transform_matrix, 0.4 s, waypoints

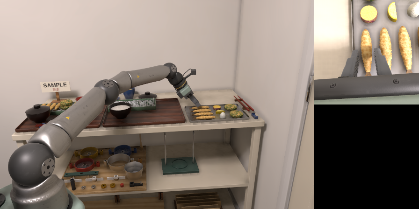R 852 25 857, 45 -42 -79, -68 -73 0, 28. Base. Camera -138 -672 1333, 66 65 -37, 69 -72 -4
matrix: 0.575 -0.683 0.451 0.852 -0.537 -0.731 -0.421 0.025 0.617 0.000 -0.787 0.857; gripper: 0.028
base: 0.000 0.000 0.000

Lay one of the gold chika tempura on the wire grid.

matrix: 0.575 -0.682 0.453 0.859 -0.537 -0.732 -0.420 0.019 0.618 -0.002 -0.787 0.842; gripper: 0.025
